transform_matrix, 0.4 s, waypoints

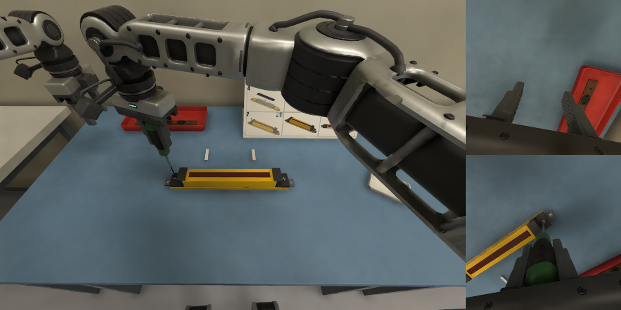R 422 153 178, -1 0 -100, 41 91 0, 29. L 570 377 152, 1 0 -100, 100 -5 1, 57. Base. Head -2 49. Camera 118 -3 465, 66 -3 -75, -4 -100 0
right matrix: -0.914 0.406 -0.007 0.422 0.406 0.914 0.000 0.153 0.006 -0.003 -1.000 0.178; gripper: 0.029
left matrix: 0.046 0.999 0.006 0.570 0.999 -0.046 -0.002 0.377 -0.002 0.006 -1.000 0.152; gripper: 0.057
base: 0.000 0.000 0.000
head: -0.042 0.850

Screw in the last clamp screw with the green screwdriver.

right matrix: -0.875 -0.484 -0.004 0.422 -0.484 0.875 -0.006 0.155 0.006 -0.003 -1.000 0.178; gripper: 0.019
left matrix: 0.054 0.999 0.004 0.570 0.999 -0.054 0.000 0.377 0.001 0.004 -1.000 0.151
